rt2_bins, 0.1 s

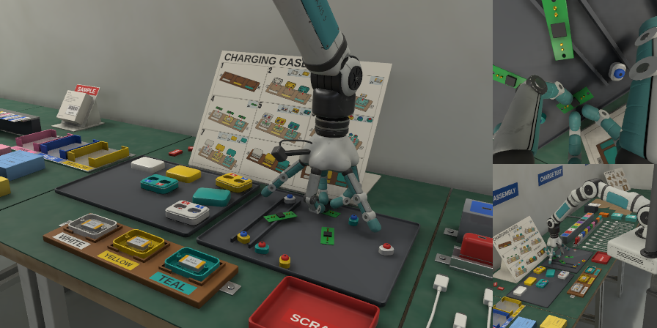R 707 93 11, 0 -1 -100, 97 25 0, 22, tips 0 -19 133, 113 -37 129, 11 15 133, -11 15 133, -113 -37 129. Base. Camera 136 -395 370, 57 74 -35, 79 -61 2

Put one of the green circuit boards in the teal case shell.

0 128 128 127 128 128 128 219 128 128 128 128 128 128 128 128 128 128 128 128 128 128 128 128 128 128
